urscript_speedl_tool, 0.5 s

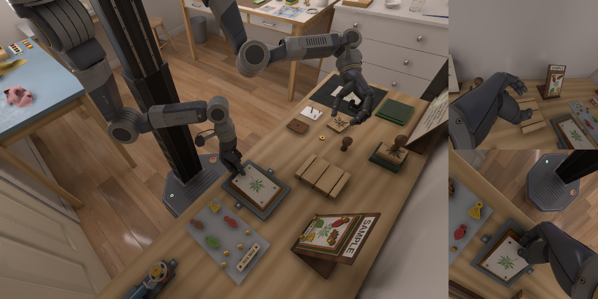R -13 644 417, 58 59 -56, -49 80 34, 0, tips 15 43 124, 23 55 126, 6 54 126, -10 43 56, -22 42 51. L 302 484 486, -55 60 -58, -72 0 69, 40, tips 15 -20 124, 24 -74 126, 7 -75 126, -10 -40 66, -22 -39 60. Base. Camera 1484, -9 77 63, 99 11 0

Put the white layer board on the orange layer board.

speedl(in_tool([-0.001, 0.002, -0.001, -0.05, -0.01, 0.01]), a=5) # right
rq_move(240) # right
set_thumb([0.002, -0.050, 0.018]) # right
set_index([0.003, 0.034, 0.011]) # right
set_middle([0.002, 0.030, 0.012]) # right
set_ring([0.000, 0.000, 0.000]) # right
set_little([0.000, 0.000, 0.000]) # right
speedl(in_tool([0.001, 0.000, 0.000, 0.00, 0.00, 0.00]), a=5) # left
rq_move(149) # left
set_thumb([0.000, 0.000, 0.000]) # left
set_index([0.000, 0.000, 0.000]) # left
set_middle([0.000, 0.000, 0.000]) # left
set_ring([0.000, 0.000, 0.000]) # left
set_little([0.000, 0.000, 0.000]) # left
set_base([0.000, 0.000, 0.000])
